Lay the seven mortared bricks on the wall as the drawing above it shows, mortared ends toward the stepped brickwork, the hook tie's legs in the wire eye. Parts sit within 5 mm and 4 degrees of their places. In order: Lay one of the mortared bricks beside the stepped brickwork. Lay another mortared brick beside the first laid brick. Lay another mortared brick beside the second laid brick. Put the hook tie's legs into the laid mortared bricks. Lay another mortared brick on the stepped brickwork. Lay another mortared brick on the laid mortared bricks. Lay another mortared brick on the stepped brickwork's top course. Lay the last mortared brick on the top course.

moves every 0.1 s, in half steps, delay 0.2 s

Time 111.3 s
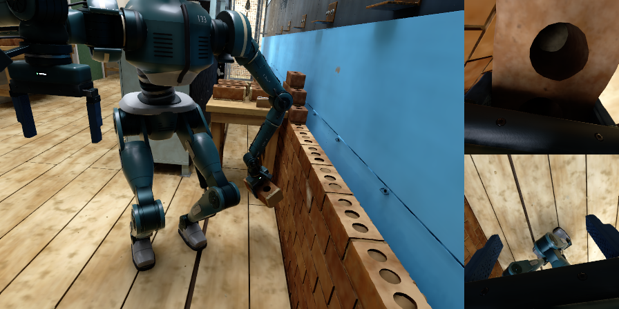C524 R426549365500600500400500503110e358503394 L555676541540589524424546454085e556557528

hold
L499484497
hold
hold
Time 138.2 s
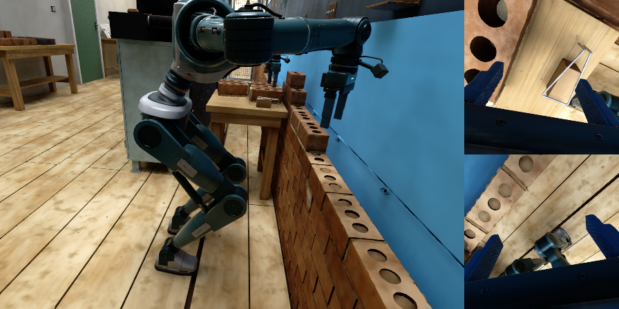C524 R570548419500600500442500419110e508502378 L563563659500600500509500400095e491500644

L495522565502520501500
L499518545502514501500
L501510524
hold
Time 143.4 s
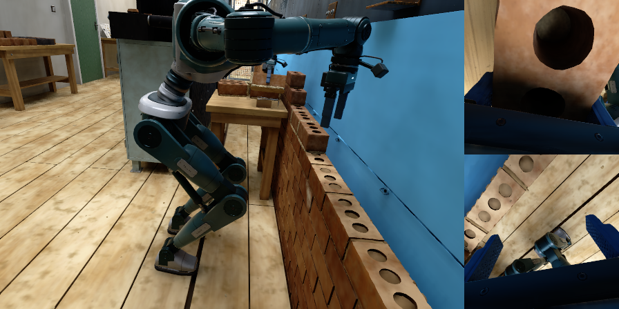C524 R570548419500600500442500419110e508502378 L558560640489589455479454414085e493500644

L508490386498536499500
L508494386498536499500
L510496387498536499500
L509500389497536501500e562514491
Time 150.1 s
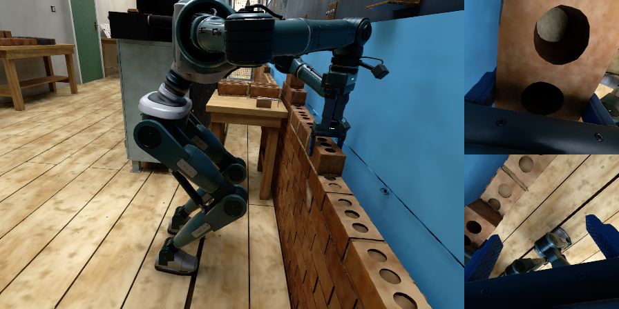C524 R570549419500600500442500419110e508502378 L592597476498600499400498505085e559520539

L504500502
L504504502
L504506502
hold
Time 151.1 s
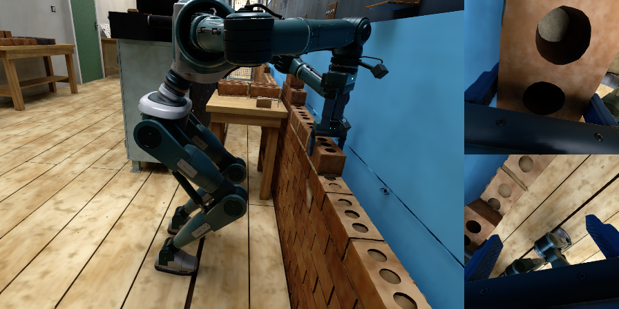C524 R570549419500600500442500419110e508502378 L592598475499600499400499505099e559520538

L500498500
L500474500
L499446502500498500500
L498420510500494500500
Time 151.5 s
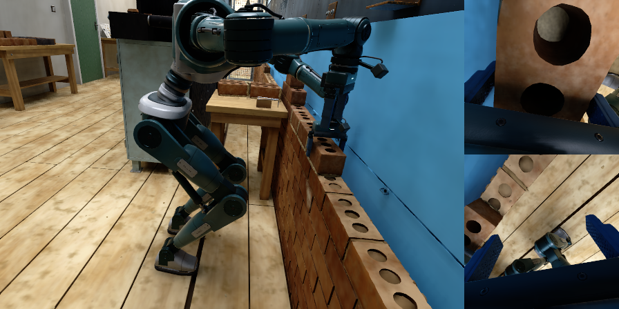C524 R570549419500600500442500419110e508502378 L592596476499600500400499505101e559519539

L499406523500488500500e525440545
L499398549500478500500e527432572
L497400581499468502500e526436595
L493422610499464502500
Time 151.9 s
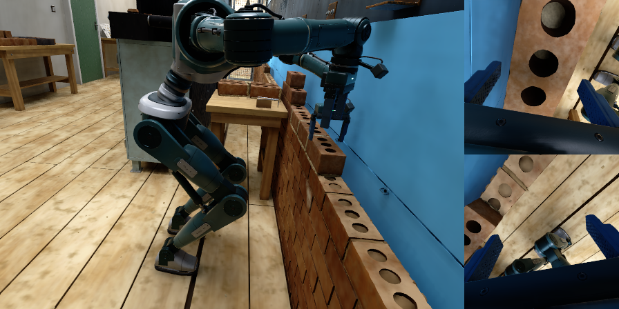C524 R570549419500600500442500419110e508502378 L592577481500600499400500496101e564507549

L488450629502462501500
L480476637502462501500
Re501500498 L474490641499464502497e477484638
L470502641499464502500e464486634
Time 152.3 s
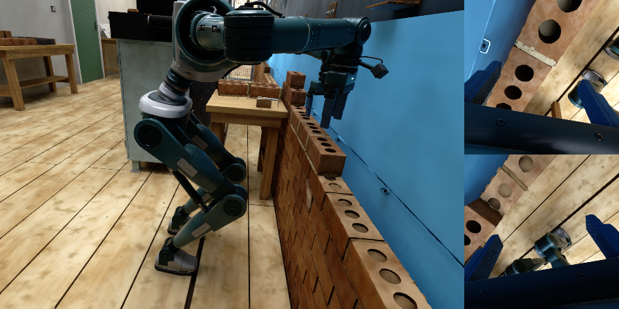C524 R570549419500600500442500419110e507501378 L589564507501600499405500469101e566500577

L467506642501462503489
L467508642501462503500
L467508642502462501491
L465512641502462501500e416500613
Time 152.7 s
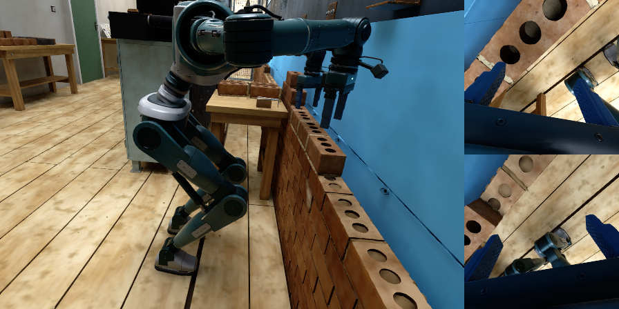C524 R570548419500600501442501419110e508503378 L583564537500600499417500445090e555498606

Re500496500 L466512644501462503491e405500604
L466512644501464503500e394502593
L465510641502464501492
L466506640502464501500
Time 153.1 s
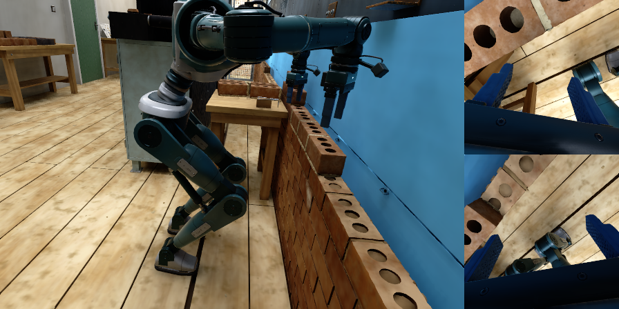C524 R570549419500600500442500419110e508502378 L575566567500600499435500424073e535499629

L465508641502462501495
L465510641500462500500
L466508640500464500500
L466508635502466501500
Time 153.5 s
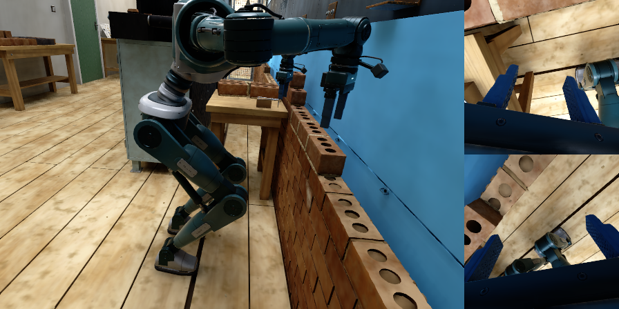C524 R570548419500600500442500419110e508502378 L568568597501600500459500409060e509501641

L468508630501466503500
L472506614502470501500
L475504596502474501500
L482504575502480501500
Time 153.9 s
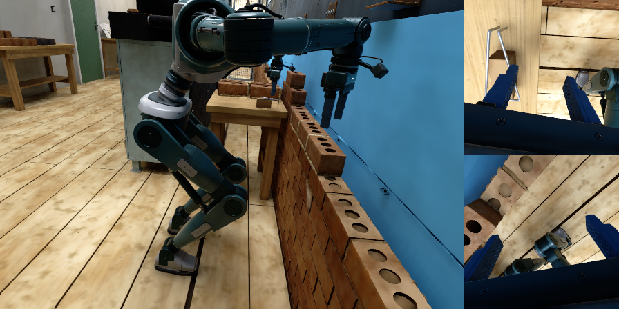C524 R570548419500600500442500419110e508502378 L561569625500600500482500402060e491501644

L489504554500486500500
L493502527
hold
hold
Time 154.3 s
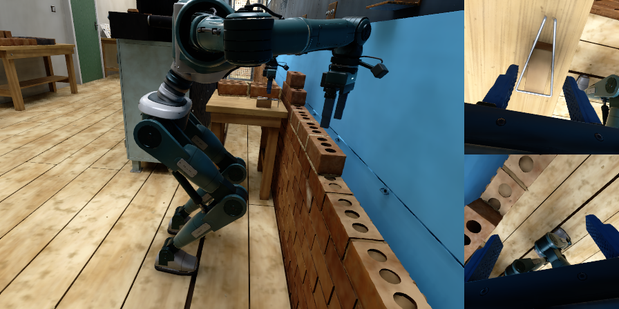C524 R570548419500600500442500419110e508502378 L558570637500600500493500400060e486501644

hold
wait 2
L503500499
L503502499
L503502499500498500500
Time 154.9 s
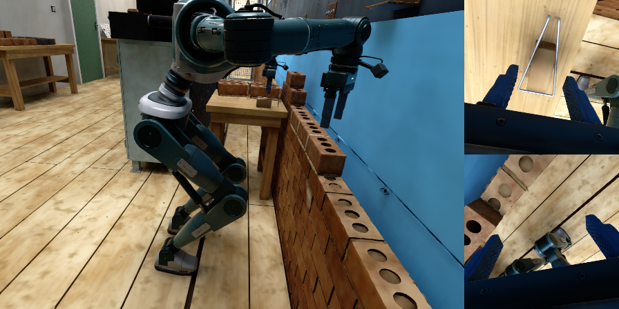C524 R570548419500600500442500419110e508502378 L558570637500600500493500400060e486501644

L500500500
hold
hold
L512506498500500494500
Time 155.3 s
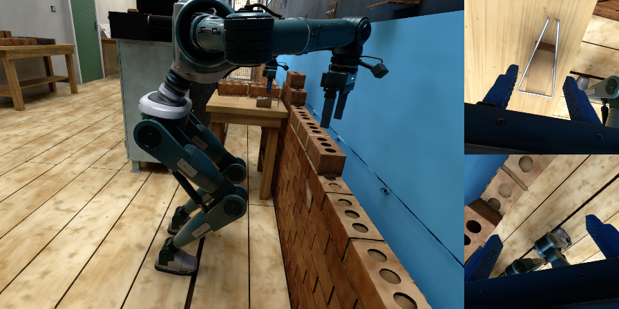C524 R570548419500600500442500419110e508502378 L559570637500600500494500400060e486501644

Re499500502 L522512498499500487500e496508500
L529518497500500480500
L531524498499500476500
L529530497497500475500
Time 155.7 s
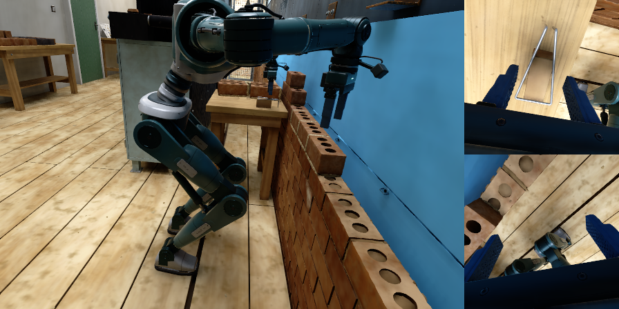C524 R570548419500600500442500419110e508502378 L563572636509600500494500400060e486502644

L524534499497500475500
L517532501499500482500
L509528499
L504520500499500497500
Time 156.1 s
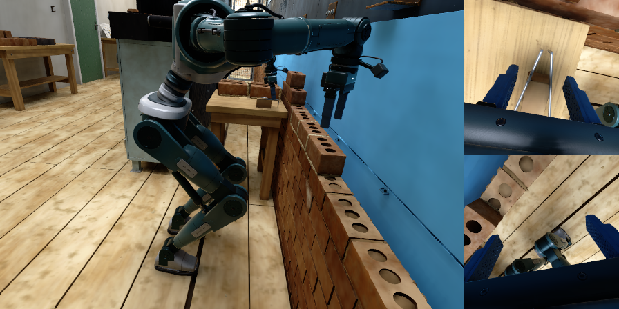C524 R570548419500600500442500419110e508502378 L568579636525597498494500400060e484502644

L503514499
hold
hold
hold
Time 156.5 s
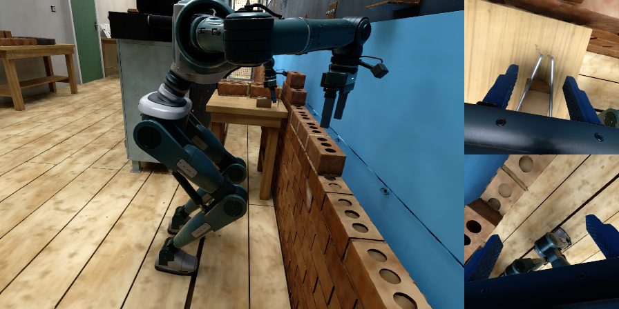C524 R570548419500600500442500419110e508502378 L569583636526597498495499400060e486502644

L500500500500500500461
hold
hold
hold
hold
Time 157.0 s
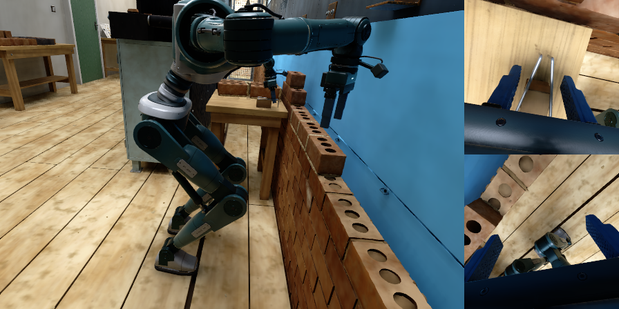C524 R570548419500600500442500419110e508502378 L569583636526597498495499400044e486502644

hold
hold
hold
L500478494
L504456484
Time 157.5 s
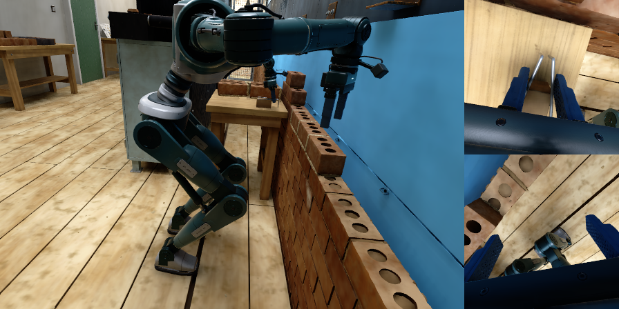C524 R570548419500600500442500419110e508502378 L569583636526597498495499400033e486502644

L510446461
L518452436
L525462409
L529474389500500500500
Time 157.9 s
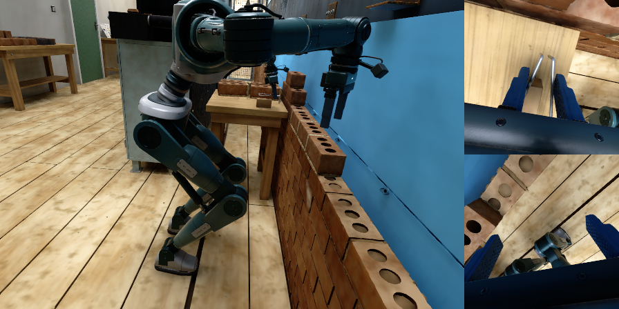C524 R570548419500600500442500419110e508502378 L570574630526597498494500400033e486502644

L533484379
L532490377e588494491
L532494377
Re501496498 L529498378e604488474
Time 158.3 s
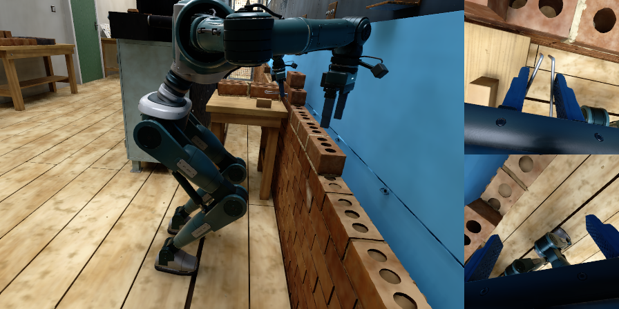C524 R570548419500600500442500419110e508502378 L576569606526597499494500400033e501502643

Re501500498 L529500378501500498500e609488463
L531496379e611488451
L529498378e612494438
L530496376498500499500e605496431
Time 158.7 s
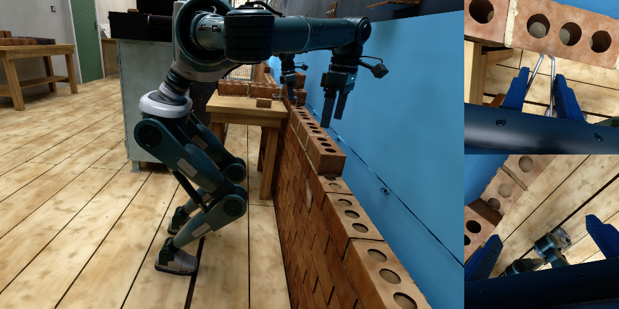C524 R570549419500600500442500419110e508501378 L583568580526597499494501400033e525499635

L530498376e601498418
Re502508501 L531498379e593502411
L529498378e583504404
L529502378e572506400
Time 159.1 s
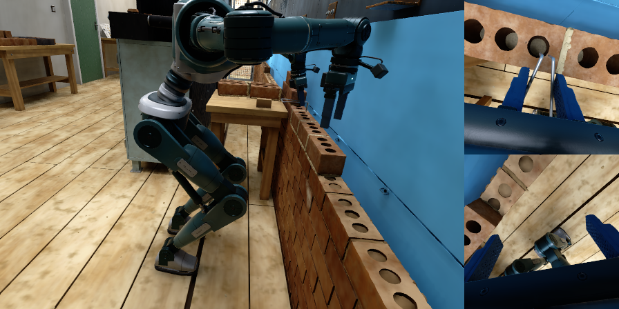C524 R570548419500600500442500419110e508501378 L589568553526597499495500400033e547499617

L533500377e563504394
L536504383e552506390
L542510394
L548516411
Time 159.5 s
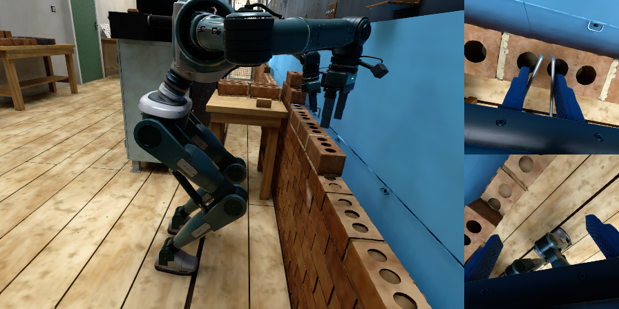C524 R570548419500600500442500419110e508502378 L596568527525597499495500400033e561500594

L549526445
L546532473
L532532491
L518526499501500498500
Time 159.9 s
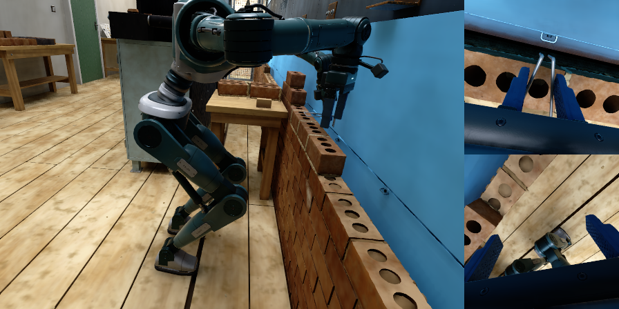C524 R570548419500600500442500419110e508502378 L606573511525597499495500400033e565505578

L507516503
hold
hold
hold
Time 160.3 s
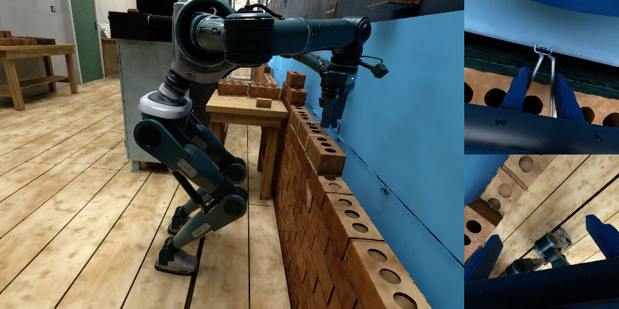C524 R570548419500600500442500419110e508502378 L609577510526597499495501400033e566507577

hold
hold
hold
L499498502
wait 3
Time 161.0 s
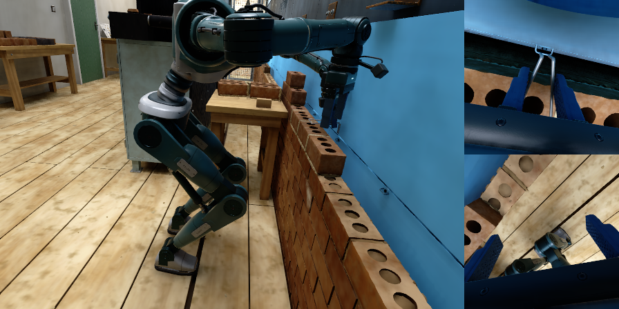C524 R570548419500600500442500419110e508502378 L609577510526597499495501400033e565507577

L503508499
L506514500
L508520501497500501500
L508520501
L506516500
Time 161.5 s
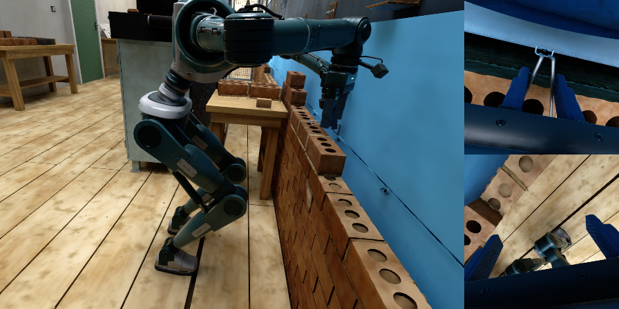C524 R570548419500600500442500419110e508502378 L610580510526597498495500400033e565508577

L503512499
L500512500
L500516500e500502496
L500518500e500504494
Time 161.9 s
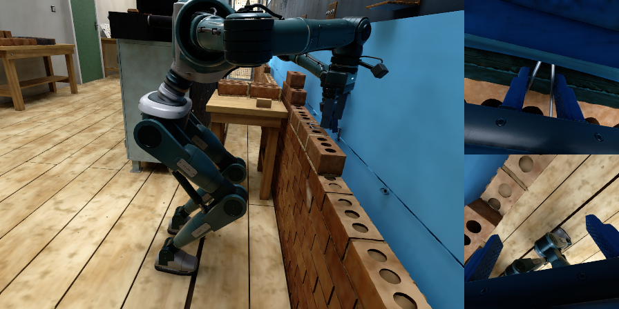C524 R570548419500600500442500419110e508502378 L611583510526597498495499400033e565510576

L500516500e500508496
L500516500e499510497
L500512500e501502498
L500510500e501500498
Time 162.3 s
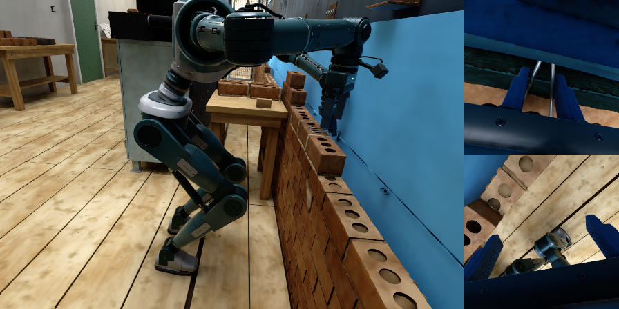C524 R570548419500600500442500419110e508502378 L611587510526597498495499400033e565512575

L500504500e501502498
L500502500e500502500
Le500502500
hold
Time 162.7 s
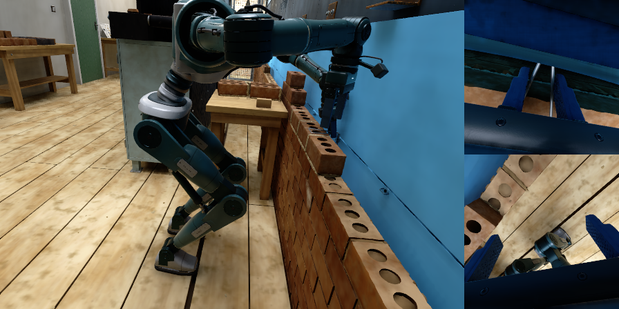C524 R570548419500600500442500419110e508503378 L611588510526597498495499400033e565512575

hold
L500502500500500500522
hold
hold
L500500500
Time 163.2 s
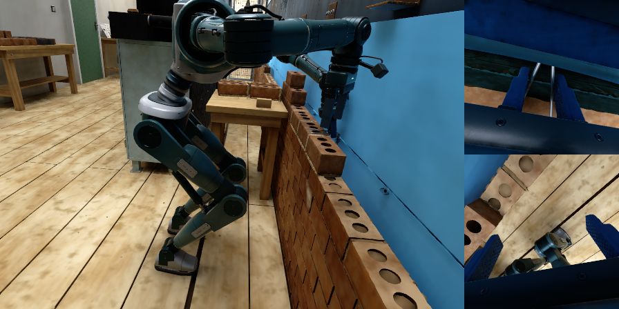C524 R570548419500600500442500419110e508503378 L611588511525597498495499400038e565512575

hold
hold
L500496500
L500474500
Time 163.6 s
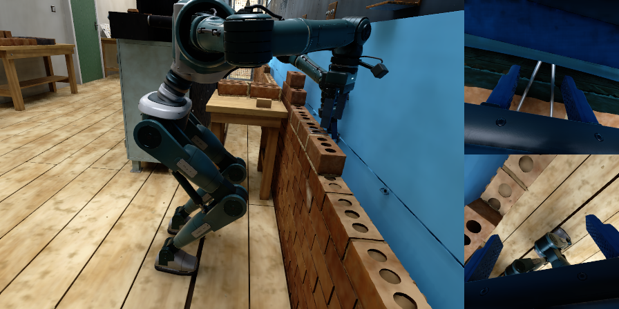C524 R570548419500600500442500419110e508503378 L611588511526597498495499400055e565512575

L498450504
L489434521
L476434546500498500500
L459452578
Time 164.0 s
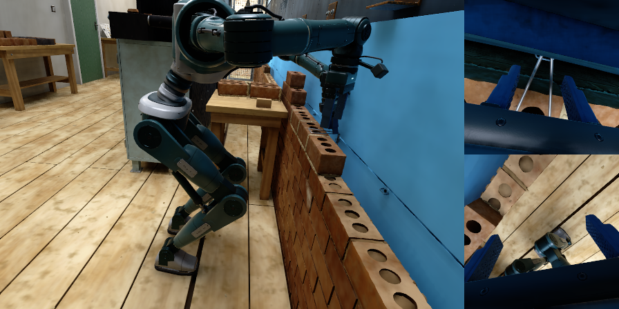C524 R570548419500600500442500419110e508503378 L610579512526597498495499400055e565507579

L444472604501496503500e467470610
Re500494500 L438482619e454474617
L435484620500496504500e441484616
L435484620501496507500e430488612
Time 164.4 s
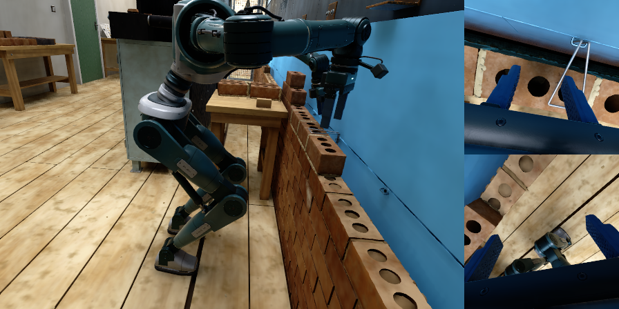C524 R570549419500600500442500419110e508503378 L599571533526597499497499400055e558501601

Re500500500 L434488622501496509503e418490604
L434486622501496509500e404490601
L432486621501496507506e392494594
L435486620501498507500e384498582
